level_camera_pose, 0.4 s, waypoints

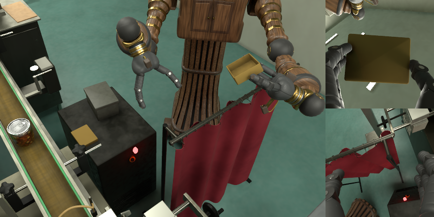R 1 678 739, 44 78 -45, -87 23 -44, 125, tips 0 -72 145, 23 71 147, 0 71 147, -23 71 147. L 268 544 693, -89 -42 16, 0 -35 -94, 105, tips 0 59 146, 23 -54 148, 0 -63 147, -23 -86 142. Camera 1171, 1 71 70, 100 -2 0
R500670435544578455413523456125t500500500i500500500m500500500r500500500 L567636423411458516500465406105t500500500i500500500m500500500r500500500

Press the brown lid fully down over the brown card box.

R478697446530586459414506450125 L567636423411458515500465406090t500488501i500503501m500515502r500498498
